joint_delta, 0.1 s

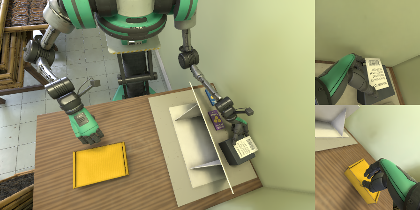R joints 9 47 -4 125 47 -69 11, 470 -238 1004, 16 6 -99, 93 34 17, 10, tips 15 34 124, 21 59 125, 4 59 125, -12 60 122, -27 62 110. L joints 24 11 4 82 -23 -60 124, 642 412 930, 86 -6 -51, 11 -95 29, 70, tips 15 11 123, 15 -104 124, 6 -43 74, -10 -40 66, -21 -39 59. Torso joints 328. Base. Camera 643 -112 1606, -37 21 -91, 26 96 12

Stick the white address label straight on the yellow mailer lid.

R502500499498500500499501t500500500i500500500m500500500r500501500l500500500 L520504495486503485482496t500498501i500502501m500500500r500500500l501500500 B500500500
